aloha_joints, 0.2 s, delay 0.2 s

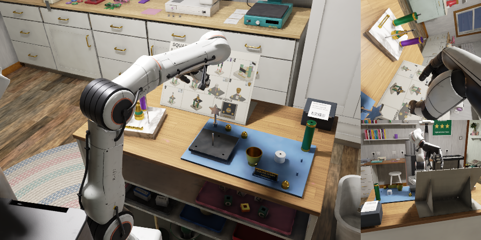R joints 29 7 90 27 77 -150, 660 -153 1006, 56 -17 -81, 30 95 0, 36, tips 21 27 176, 22 107 178, 9 62 106, -14 58 94, -30 56 84. Torso joints 308. Base. Camera -438 -347 1650, 78 19 -59, 20 -98 -5
[0.507, 0.130, 1.576, 0.475, 1.346, -2.623, 0.26, 0.021, 0.027, 0.176, 0.022, 0.107, 0.178, 0.009, 0.062, 0.106, -0.014, 0.058, 0.094, -0.030, 0.056, 0.084, 0.308, 0.000, 0.000, 0.000]

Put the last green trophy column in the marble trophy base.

[0.658, 0.172, 1.541, 0.471, 1.339, -2.627, 0.27, 0.021, 0.026, 0.176, 0.022, 0.107, 0.178, 0.009, 0.062, 0.106, -0.014, 0.058, 0.094, -0.030, 0.056, 0.084, 0.308, 0.000, 0.000, 0.000]
